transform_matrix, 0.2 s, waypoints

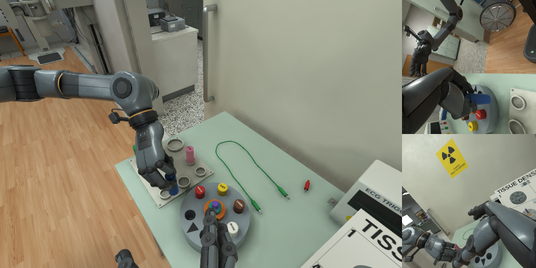R 492 -121 280, 11 95 -29, 99 -9 11, 96, tips 17 -13 122, 29 106 123, 6 107 125, -18 107 121. L 533 77 146, 42 -18 -89, 42 91 1, 18, tips 16 -27 123, 25 -62 125, 6 -61 125, -13 -42 57. Base. Camera 489 -230 554, 29 68 -67, 91 -41 -2
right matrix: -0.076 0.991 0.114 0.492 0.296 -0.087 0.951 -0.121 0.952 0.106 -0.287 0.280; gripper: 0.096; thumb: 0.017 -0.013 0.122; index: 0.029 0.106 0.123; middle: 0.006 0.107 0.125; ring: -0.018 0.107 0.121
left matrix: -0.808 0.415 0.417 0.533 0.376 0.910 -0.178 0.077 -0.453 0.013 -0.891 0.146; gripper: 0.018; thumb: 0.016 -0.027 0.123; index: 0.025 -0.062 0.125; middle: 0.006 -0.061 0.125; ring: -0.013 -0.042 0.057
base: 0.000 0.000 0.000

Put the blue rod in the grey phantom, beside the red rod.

right matrix: -0.077 0.991 0.114 0.491 0.296 -0.087 0.951 -0.121 0.952 0.107 -0.286 0.281
left matrix: -0.808 0.415 0.418 0.547 0.374 0.910 -0.181 0.032 -0.456 0.010 -0.890 0.145; gripper: 0.003; thumb: 0.022 -0.063 0.108; index: 0.023 -0.041 0.117; middle: 0.006 -0.043 0.116; ring: -0.013 -0.041 0.057
